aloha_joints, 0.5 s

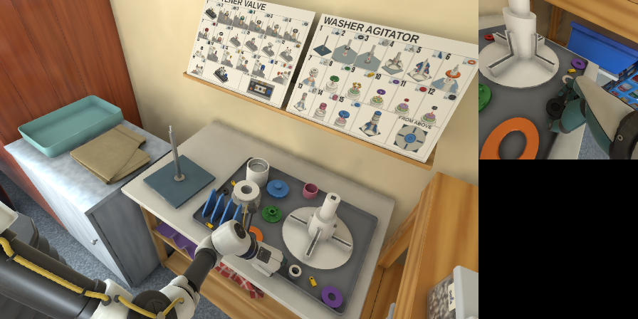R joints -19 45 74 1 -57 131, 259 -665 20, 33 -12 -94, -34 -94 0, 40, tips 15 9 124, 15 84 125, 6 43 75, -10 40 66, -22 39 60. Torso joints 426. Base. Camera -150 -572 820, 73 4 -68, 8 -100 3
[-0.331, 0.780, 1.299, 0.015, -0.994, 2.290, 0.42, 0.015, 0.009, 0.124, 0.015, 0.084, 0.125, 0.006, 0.043, 0.075, -0.010, 0.040, 0.066, -0.022, 0.039, 0.060, 0.426, 0.000, 0.000, 0.000]

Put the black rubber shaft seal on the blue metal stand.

[-0.330, 0.777, 1.298, 0.011, -0.996, 2.292, 0.30, 0.015, 0.015, 0.124, 0.015, 0.075, 0.125, 0.006, 0.043, 0.074, -0.010, 0.040, 0.066, -0.022, 0.039, 0.060, 0.425, 0.000, 0.000, 0.000]
